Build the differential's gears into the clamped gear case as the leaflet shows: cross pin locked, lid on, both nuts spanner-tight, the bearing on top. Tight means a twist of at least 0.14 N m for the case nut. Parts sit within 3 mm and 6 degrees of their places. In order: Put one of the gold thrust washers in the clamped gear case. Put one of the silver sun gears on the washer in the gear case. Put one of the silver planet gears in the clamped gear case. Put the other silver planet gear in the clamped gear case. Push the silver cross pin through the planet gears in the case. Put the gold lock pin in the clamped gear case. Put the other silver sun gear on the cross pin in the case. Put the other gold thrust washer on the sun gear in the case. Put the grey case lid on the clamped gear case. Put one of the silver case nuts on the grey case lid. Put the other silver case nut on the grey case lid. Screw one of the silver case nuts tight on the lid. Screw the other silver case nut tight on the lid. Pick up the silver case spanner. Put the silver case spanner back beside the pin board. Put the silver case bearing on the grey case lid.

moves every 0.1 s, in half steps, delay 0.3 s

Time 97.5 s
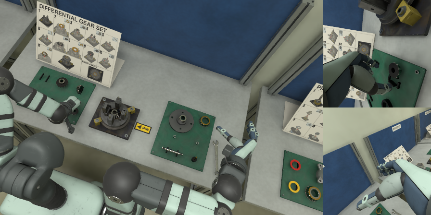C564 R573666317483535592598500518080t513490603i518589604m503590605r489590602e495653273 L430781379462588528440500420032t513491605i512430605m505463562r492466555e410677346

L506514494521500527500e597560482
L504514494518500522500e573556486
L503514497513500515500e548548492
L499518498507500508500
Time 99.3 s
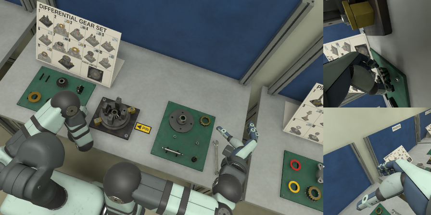C564 R573666317483535592598500518080t513490603i518589604m503590605r489590602e495653273 L432790378437562547441500420032t513491605i512430605m505463562r492466555e444699343

Lt500494500i500505500
hold
Lt500495500i500505500
Lt500496500i500505500
Lt500496500i500505500
Lt500500499i500501500
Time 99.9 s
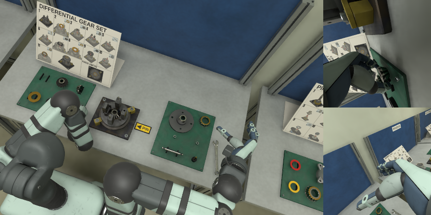C564 R573666317483535592598500518080t513490603i518589604m503590605r489590602e495653273 L432790378437562547441500420025t513486605i512435605m505463562r492466555e444699343

Lt500493499i501507499m500500499r500500499
Lt501487497i502513497m500500497r500500497
Lt501483496i502517496
Lm500500497
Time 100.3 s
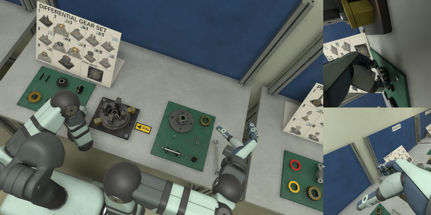C564 R573666317483535592598500518080t513490603i518589604m503590605r489590602e495653273 L432790378437562547441500420022t513485604i512437605m505463562r492466555e444699343

Lt501483496i502517496m500500497r500500498
Lr500500498
Lm500500497r500500498
Lr500500498
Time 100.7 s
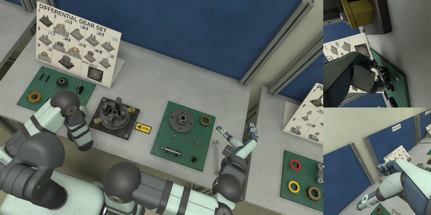C564 R573666317483535592598500518080t513490603i518589604m503590605r489590602e495653273 L432790378437562547441500420020t513483604i512438605m505463558r492466552e444699343

L497498497
L497494497m500500498r500499498e504492492
L497490499e504486488
L497488499499500496500e499480490
L497490497495500491500m500499498r500499499e488474496
L496494499489500485500
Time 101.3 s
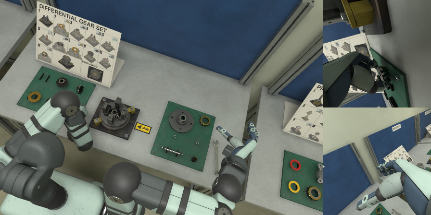C564 R573666317483535592598500518080t513490603i518589604m503590605r489590602e495653273 L432789378437562547440500420020t513483604i513438605m505463554r492465549e444698342

L496496499482500478500
L496494501479500473500
L494494502478500472500
L496494501477500470500
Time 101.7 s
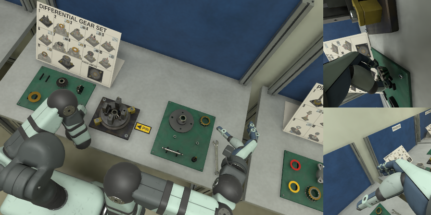C564 R573666317483535592598500518080t513490603i518589604m503590605r489590602e495653273 L432788378444572541440500420020t513483604i513438605m505462552r492464548e437691344

L496496499477500468500
L496496499477500470500
L496496501477500470500
L496496501477500470500
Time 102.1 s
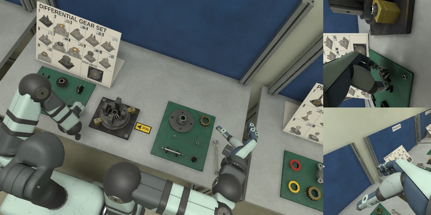C564 R573666317483535592598500518080t513490603i518589604m503590605r489590602e495653273 L432788378461588528440499420020t513483604i513438605m505462552r492464548e412683350

L496496501477500470500
L496498499477500470500
L496498501479500469500
L496498501480500473500
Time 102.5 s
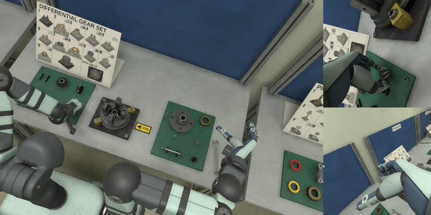C564 R573666317483535592598500518080t513490603i518589604m503590605r489590602e495653273 L432788378482598513440499420020t513483604i513438605m505462552r492464548e384684352

L498500501485502480500
L499502498489502487500
L499504498
L499504498
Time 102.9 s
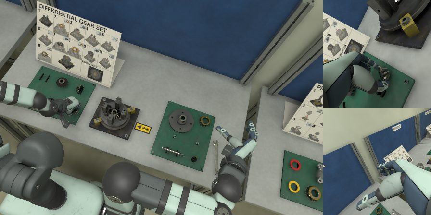C564 R572666317483535592598500518080t513490603i518589604m503590605r489590602e495653273 L432788378501600499440500420020t513483604i513438605m505462552r492464548e365691349

L501504497499498498500
hold
L499498498500500500500
hold
